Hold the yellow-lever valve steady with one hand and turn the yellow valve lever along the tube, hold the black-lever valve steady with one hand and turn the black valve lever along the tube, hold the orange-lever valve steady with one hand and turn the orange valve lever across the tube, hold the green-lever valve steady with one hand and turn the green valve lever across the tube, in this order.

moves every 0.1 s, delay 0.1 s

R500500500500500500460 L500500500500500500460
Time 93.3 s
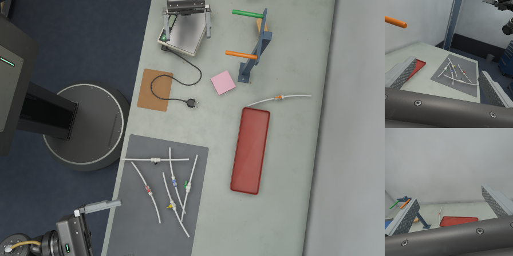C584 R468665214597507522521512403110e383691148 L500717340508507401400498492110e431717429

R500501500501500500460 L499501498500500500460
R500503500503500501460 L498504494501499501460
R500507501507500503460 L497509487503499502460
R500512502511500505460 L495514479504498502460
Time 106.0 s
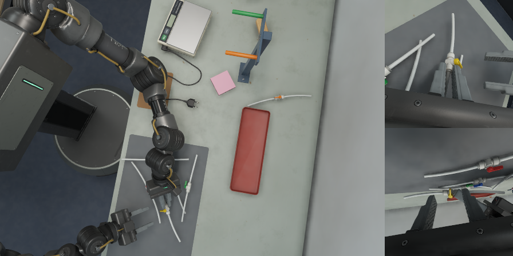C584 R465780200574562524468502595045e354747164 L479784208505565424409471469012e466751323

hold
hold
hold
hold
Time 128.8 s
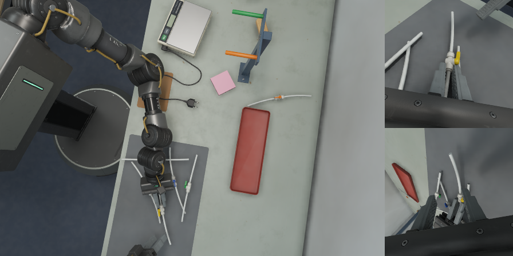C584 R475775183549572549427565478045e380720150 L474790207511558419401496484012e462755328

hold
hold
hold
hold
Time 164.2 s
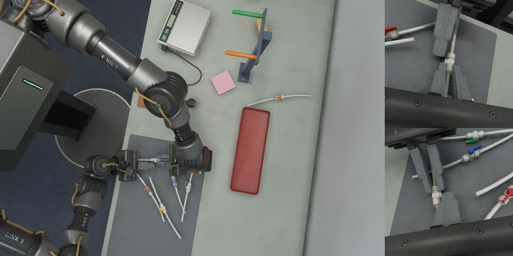C584 R465792244576565498500498400000e414722177 L470793250427568500500500600012e485701294

hold
hold
hold
hold
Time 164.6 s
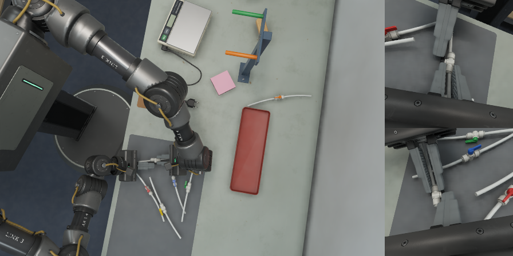C584 R465792244576565498500498400000e414722177 L470793250427568500500499600012e485701294

hold
hold
hold
hold
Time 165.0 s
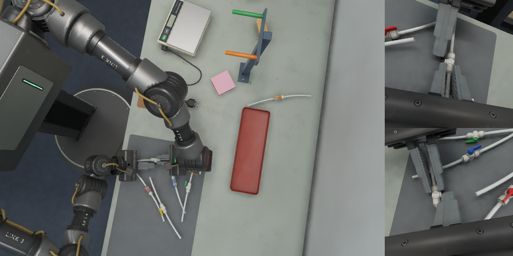C584 R465792244576565498500498400000e414722177 L470793250427568500500499600012e485701294

hold
hold
hold
hold
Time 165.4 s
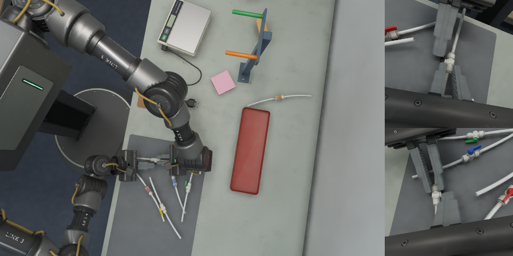C584 R465792245576565498500498400000e414722177 L470793250427568500500499600012e485701294

hold
hold
hold
hold
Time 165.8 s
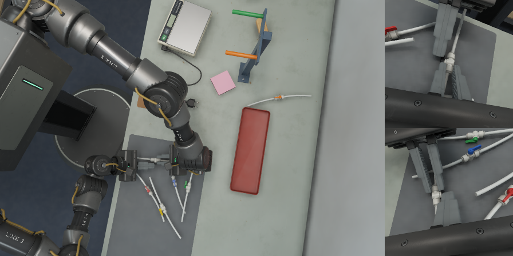C584 R465792245576565498500498400000e414722177 L470793250427568500500499600012e485701294

hold
hold
hold
hold
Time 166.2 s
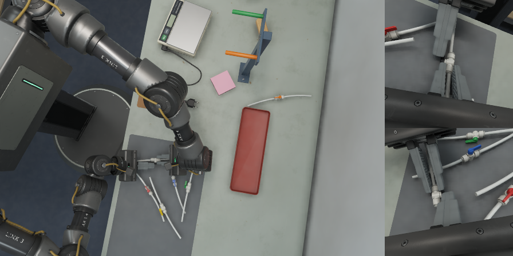C584 R465792245576565498500498400000e414722177 L470793250427568500500499600012e485701294

hold
hold
hold
hold
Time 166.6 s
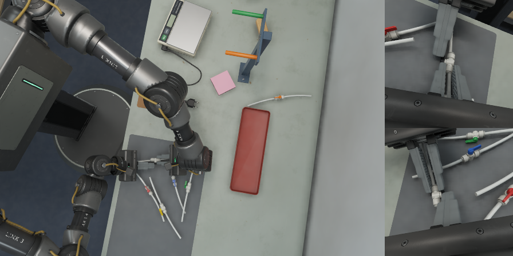C584 R465792245576565498500498400000e414722177 L470792250427568500500499600012e485701294

hold
hold
hold
hold
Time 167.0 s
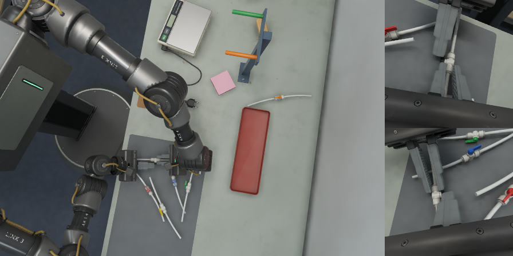C584 R465792245576565498500498400000e414722177 L470792250427568500500499600012e485701294

hold
hold
R500502500
R499500500 L501500500499500500510
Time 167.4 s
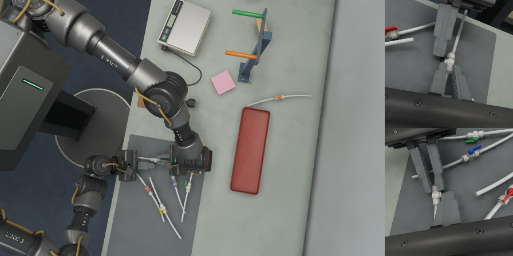C584 R465792245576565498500498400000e414722177 L470792250427568500500499600012e485701294

R499499500
L501500500500500500500
hold
L500499500
